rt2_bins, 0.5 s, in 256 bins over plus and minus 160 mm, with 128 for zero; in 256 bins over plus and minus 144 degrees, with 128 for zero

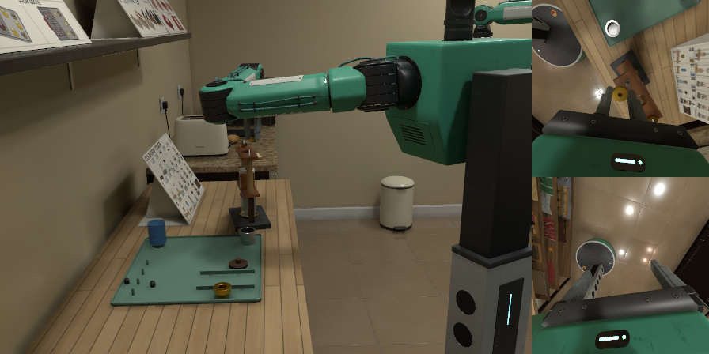R 375 -446 1348, 0 0 -100, 0 -100 0, 110. L 600 347 1186, 0 0 -100, 87 50 0, 28. Camera -974 1066 1555, 86 -42 -29, -44 -90 -3

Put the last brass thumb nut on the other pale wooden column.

0 128 128 128 128 128 128 0 142 134 118 128 128 129 208
